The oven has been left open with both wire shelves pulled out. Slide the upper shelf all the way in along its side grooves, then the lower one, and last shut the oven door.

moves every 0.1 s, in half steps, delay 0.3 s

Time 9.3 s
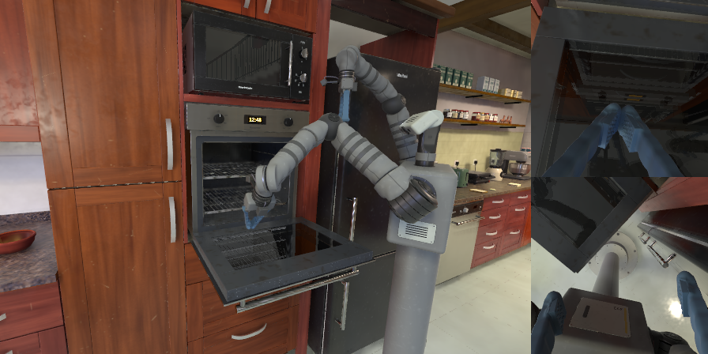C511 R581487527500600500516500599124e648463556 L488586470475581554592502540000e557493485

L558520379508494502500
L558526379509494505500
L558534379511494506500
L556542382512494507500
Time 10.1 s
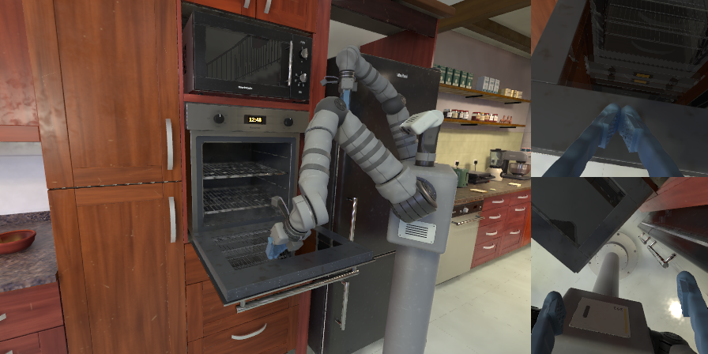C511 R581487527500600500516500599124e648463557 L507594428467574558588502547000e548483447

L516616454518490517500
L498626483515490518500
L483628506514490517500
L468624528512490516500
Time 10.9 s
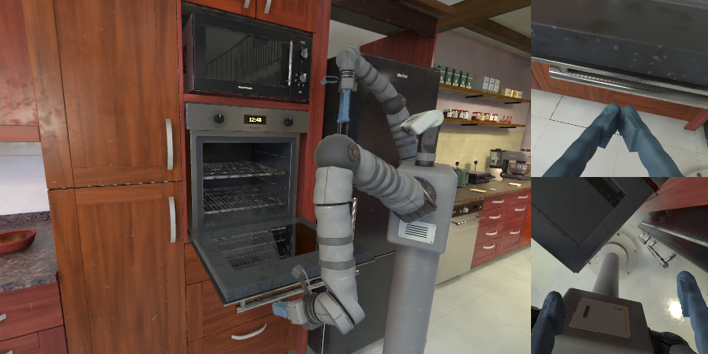C511 R581487527500600500516500599124e648463557 L510629415450554568583507555000e540511393

L460516544
L478504524
L489500512
L495500504500500500500
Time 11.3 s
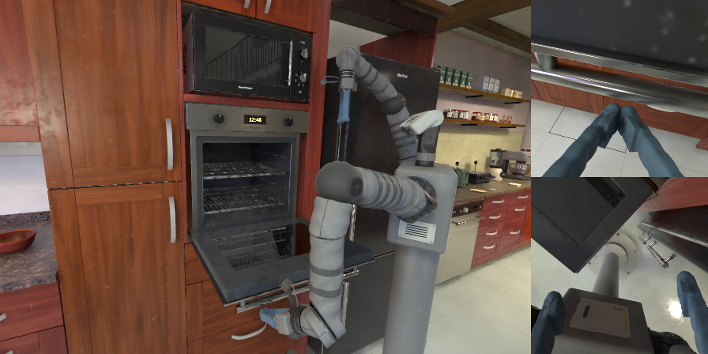C511 R581487527500600500516500599124e648463556 L501640425445548568580508559000e540525385

L499500502
hold
hold
L501490498
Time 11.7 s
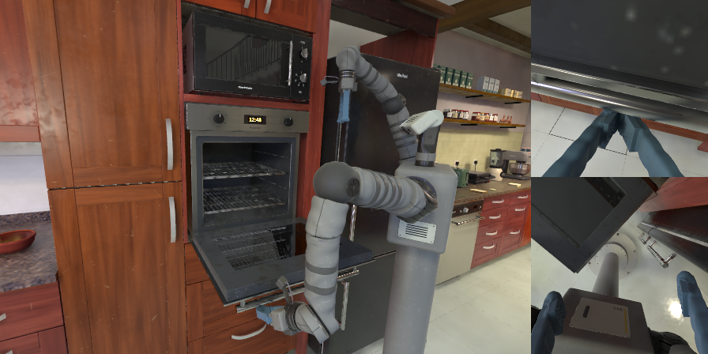C511 R581487527500600500516500599124e648463556 L498640427445548568580508559000e539525386

L501478498498500499500
L502456496496498498500
L503438495496498495500
L502410496496500495500
L500382500497500494500
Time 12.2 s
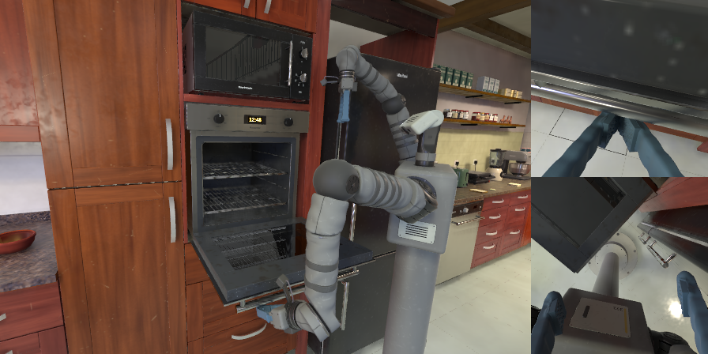C511 R581487527500600500516500599124e648463556 L499638427445549568580508559000e539524387

L496366507495502493500e524370593
L492360514495502493500e536368600
L489356524495504493500
L485356531498504492500
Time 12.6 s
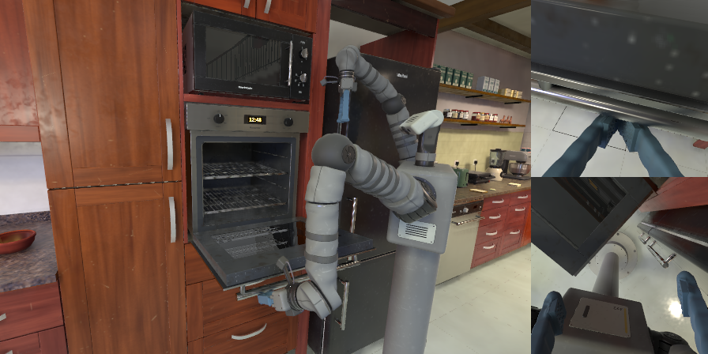C511 R581487527500600500516500599124e648463556 L499624426447553566580507559000e539510396

L481358540498506492500
L477360547498506492500
L473362554498506492500e565422614
L471366561495508493500e565434609
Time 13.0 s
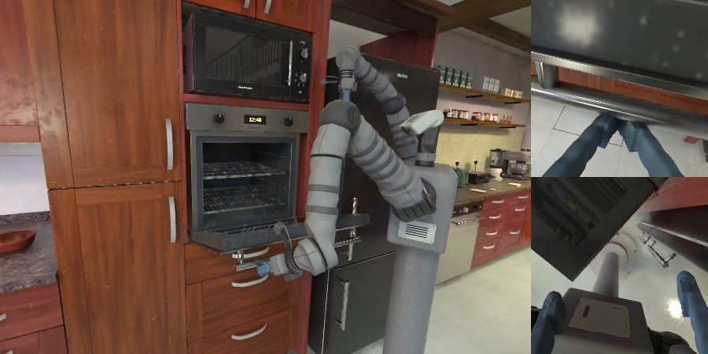C511 R581487527500600500516500599124e648463556 L499601428451558565582506557000e546489413

L466370570495508493500e563446605
R499500502 L462374577495510493500
L458378584498510492500
L456384592497510494500
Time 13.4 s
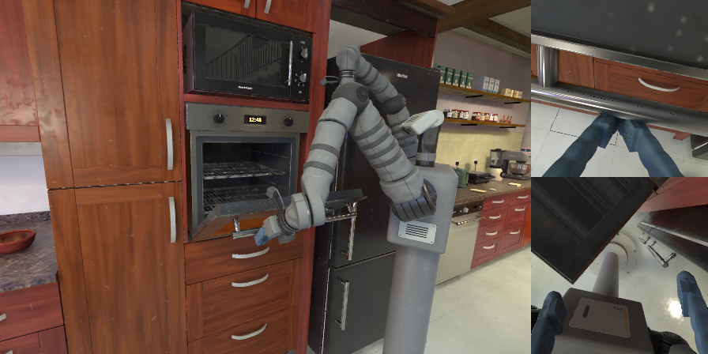C511 R581487527500600500516500599124e648463556 L496580434457562566585503553000e556476430

L453390597497512494500
L450396603495512493500
L447404608495510493500e519504574
L448408611495512493500
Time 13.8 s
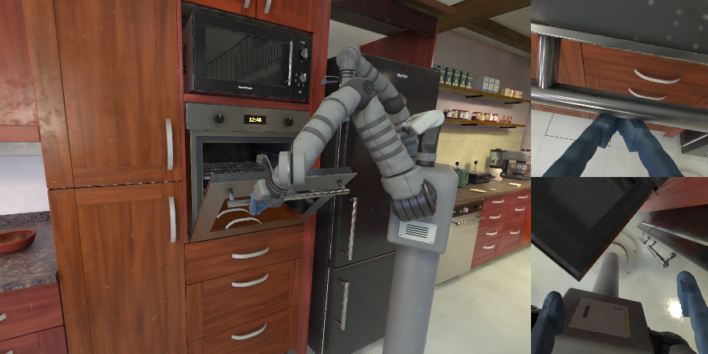C511 R581487527500600500516500599124e648463556 L490559445463565567588501548000e565470445

L446416614494512494500
L444422618494512494500
L442428621492512493500
L441434623492512493500e473532545
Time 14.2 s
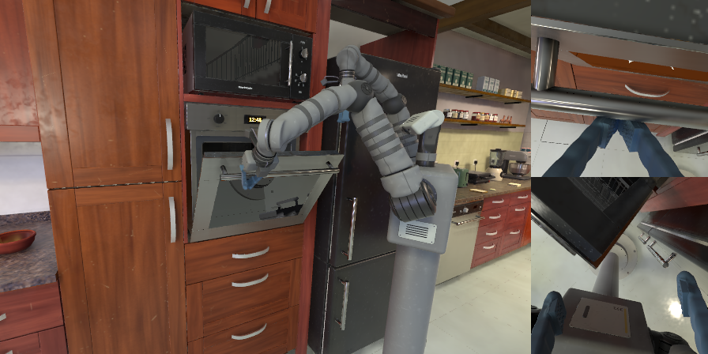C511 R581487527500600500516500599124e648463556 L483543460469568567590499543000e570469456

L440442625494512494500e465536538
L441450623493510496500e459542532
L445460616493508496500e454544529
L451468605495506497500
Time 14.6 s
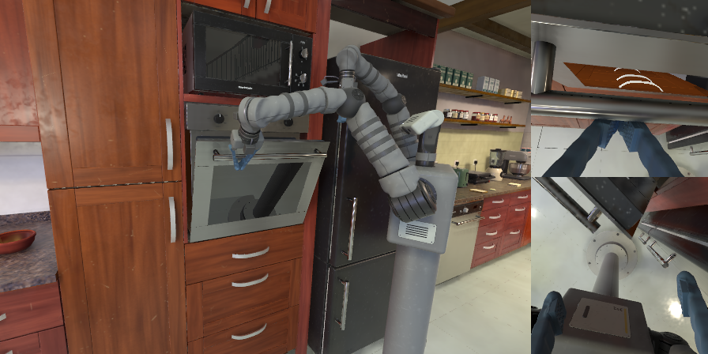C511 R581487527500600500516500599124e648463556 L474531479476572565593497537000e567473465

L457476590495506497500
L462484577
L469490561496502498500
L476492548
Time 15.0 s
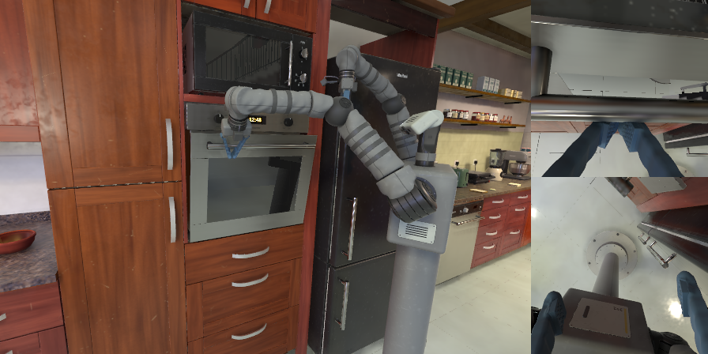C511 R581487527500600500516500599124e648463556 L465523497481575563594496533000e560480470

L483494534
L486496525499502502500
L492498514
hold
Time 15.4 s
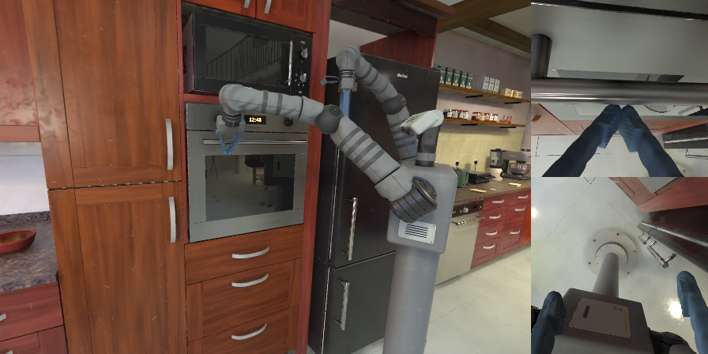C511 R581487527500600500516500599124e648463556 L460521507483577562595496532000e554487471

hold
hold
hold
L504498489500500500540
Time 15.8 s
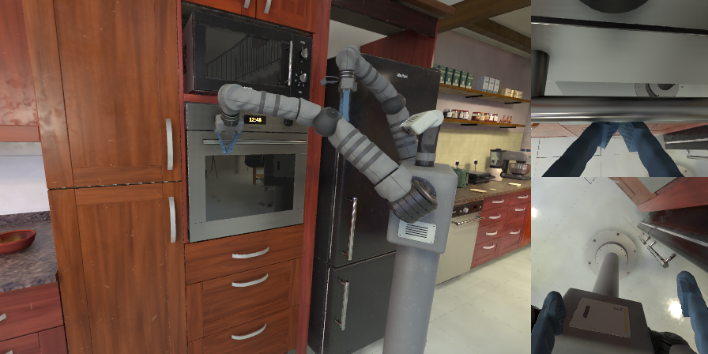C511 R581487527500600500516500599124e648463556 L459521510483577562595497531000e551489471

L509498475500500500540
L519496449500500500540
L527496426500500500540
L535494403500500500540e533452468
L539492391500500500540e535450458
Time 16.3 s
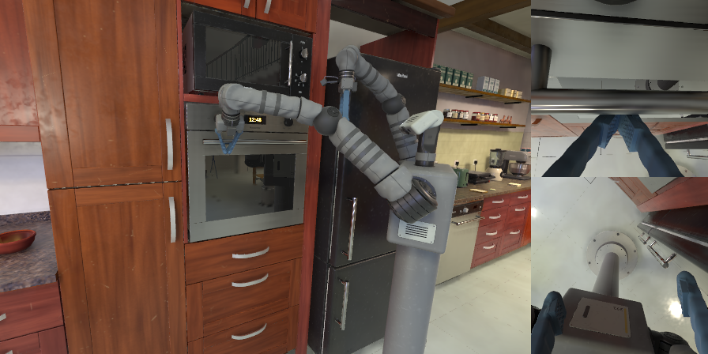C511 R581487527500600500516500599124e648463556 L459521507483577562595497531000e552488471

L542492391498500499540
L539494400499500497540
L531496423499500497540
L521498445498500499533
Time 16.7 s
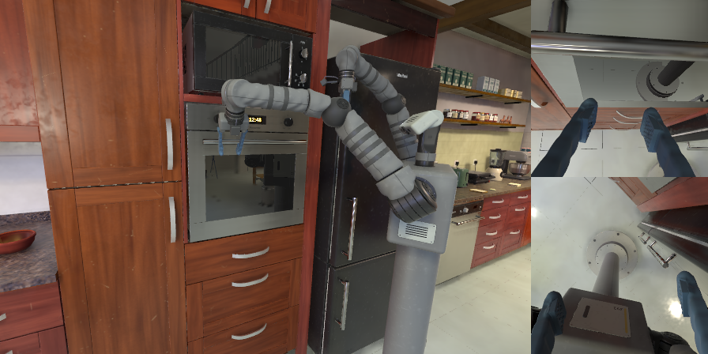C511 R581487527500600500516500599124e648463556 L465520491482576562595497531055e558481467

hold
L505500487
hold
hold
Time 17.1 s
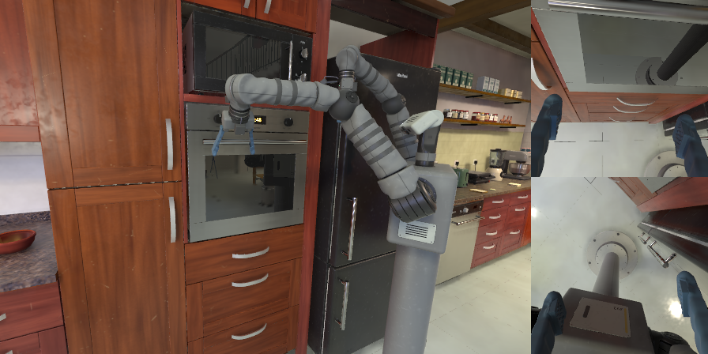C511 R581487527500600500516500599124e648463556 L470519479482576562595497531124e562476461

hold
hold
hold
hold
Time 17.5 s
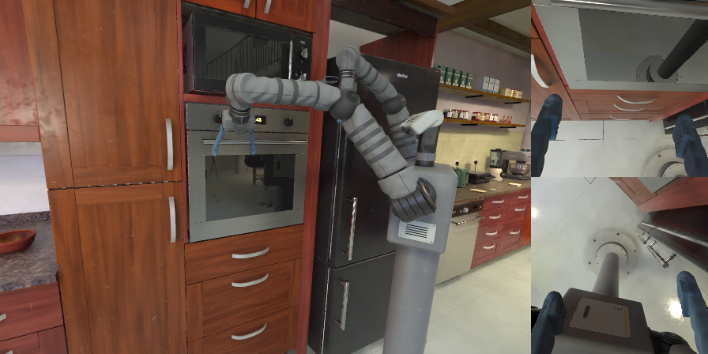C511 R581487527500600500516500599124e648463556 L470519477482577562595497531124e562475460

hold
hold
hold
hold
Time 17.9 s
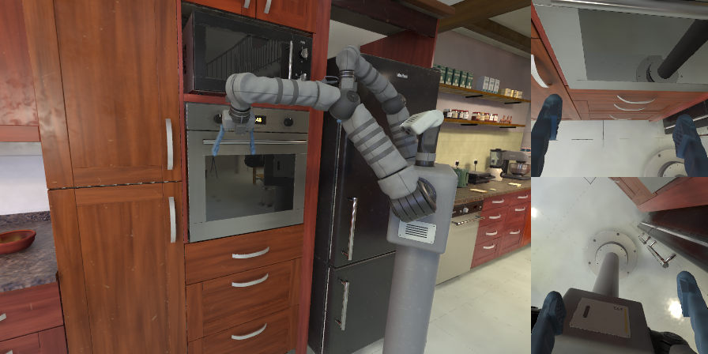C511 R581487527500600500516500599124e648463556 L470519478482577562595497531124e562475460

hold
hold
hold
hold
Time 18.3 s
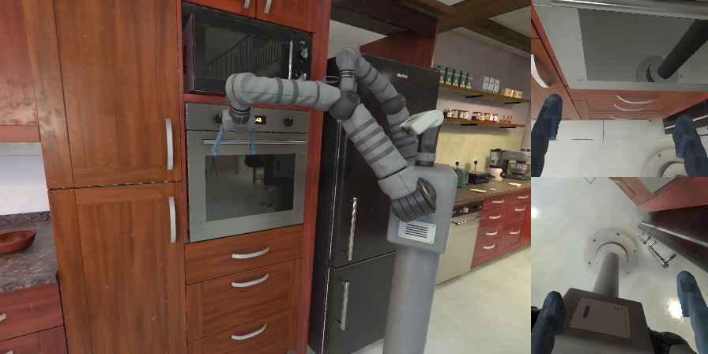C511 R581487527500600500516500599124e648463556 L470519478482577562595497531124e562475460

done
